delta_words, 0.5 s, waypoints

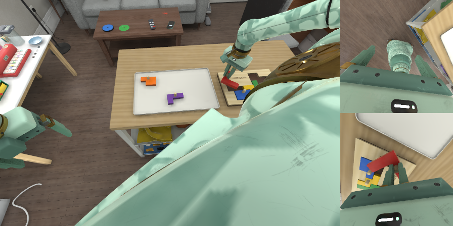R 283 506 481, 0 100 0, -69 0 73, 12. L -324 353 88, 0 100 0, 75 0 66, 110. Head -41 62. Camera 589, 0 88 47, 100 0 0

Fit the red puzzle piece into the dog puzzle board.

R right 27 down 7 near 12 ccw 37 close 12 L right 0 tipaway 0
